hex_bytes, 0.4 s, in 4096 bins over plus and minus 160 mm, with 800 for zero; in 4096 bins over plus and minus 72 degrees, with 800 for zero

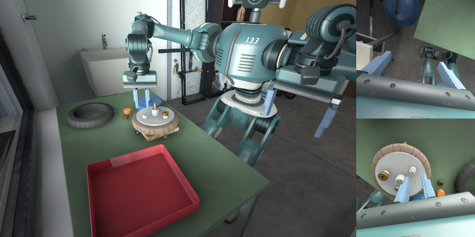R -124 296 590, 0 100 1, -99 0 -14, 27. L 284 216 365, 2 100 0, -64 1 77, 110. Base. Camera 412, 2 52 86, 100 -3 0

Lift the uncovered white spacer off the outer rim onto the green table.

8557B38487FC7FB894C24800800800800800800000800800800
